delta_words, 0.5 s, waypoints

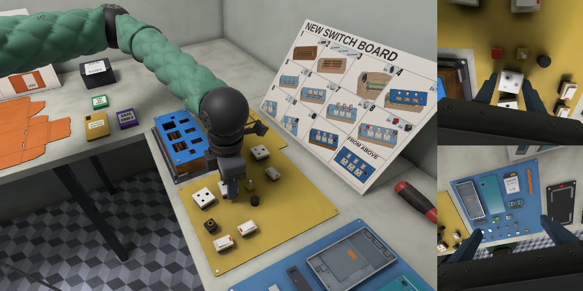R 252 256 38, 0 100 0, 42 0 -91, 110. L -3 462 370, 0 100 0, 27 0 -96, 48. Base. Camera 489, -4 67 74, 100 6 0

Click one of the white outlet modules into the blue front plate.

R right 0 L left 1 up 2 tipaway 0 close 19 B500500500
